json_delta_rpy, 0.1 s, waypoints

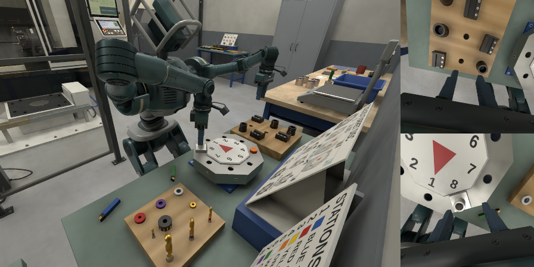R 320 -83 955, 0 0 -100, 55 -83 0, 59. L 387 338 1038, 0 0 -100, -14 -99 0, 36. Base. Camera 687 -593 1350, -51 69 -51, 79 61 4

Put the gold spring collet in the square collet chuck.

{"right": {"position": {"x": 27.6, "y": -50.5, "z": -9.0}, "rotation": {"roll": -0.2, "pitch": 0.3, "yaw": -9.8}}, "left": {"position": {"x": 0.5, "y": -0.4, "z": -0.3}, "rotation": {"roll": -0.1, "pitch": -0.1, "yaw": -0.1}}, "base": {"forward": -0.6, "left": -0.2, "turn_left": 0.0}}
